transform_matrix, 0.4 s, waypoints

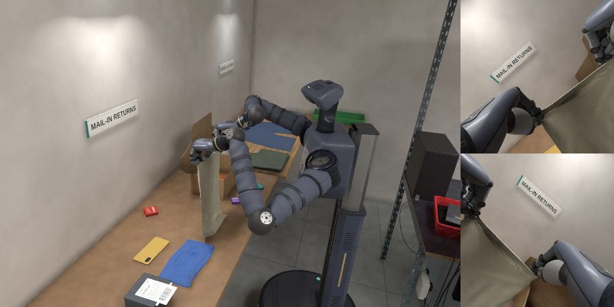R 512 -9 1164, 36 -2 -93, 93 -6 37, 0, tips 14 49 124, 23 49 125, 2 49 126, -12 46 122, -28 49 110. L 556 182 1164, 34 -13 -93, -86 35 -36, 0, tips 13 -46 123, 21 -50 126, 2 -47 125, -12 -47 122, -28 -49 109. Base. Camera 305 1367 1742, 10 -91 -41, -99 -12 3
right matrix: 0.060 0.929 0.364 0.512 0.998 -0.056 -0.021 -0.009 0.001 0.365 -0.931 1.164; gripper: 0.000; thumb: 0.014 0.049 0.124; index: 0.023 0.049 0.125; middle: 0.002 0.049 0.126; ring: -0.012 0.046 0.122; little: -0.028 0.049 0.110
left matrix: -0.375 -0.862 0.340 0.556 -0.927 0.352 -0.131 0.182 -0.006 -0.364 -0.931 1.164; gripper: 0.000; thumb: 0.013 -0.046 0.123; index: 0.021 -0.050 0.126; middle: 0.002 -0.047 0.125; ring: -0.012 -0.047 0.122; little: -0.028 -0.049 0.109
base: 0.000 0.000 0.000

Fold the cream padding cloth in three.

right matrix: 0.018 0.909 0.416 0.500 1.000 -0.015 -0.010 -0.007 -0.003 0.416 -0.909 1.192; thumb: 0.019 0.078 0.109; index: 0.018 0.031 0.117; middle: 0.005 0.038 0.120; little: -0.028 0.050 0.110
left matrix: -0.349 -0.850 0.394 0.544 -0.937 0.317 -0.144 0.186 -0.003 -0.420 -0.908 1.192; thumb: 0.019 -0.073 0.109; index: 0.019 -0.032 0.117; middle: 0.005 -0.040 0.120; little: -0.028 -0.050 0.109
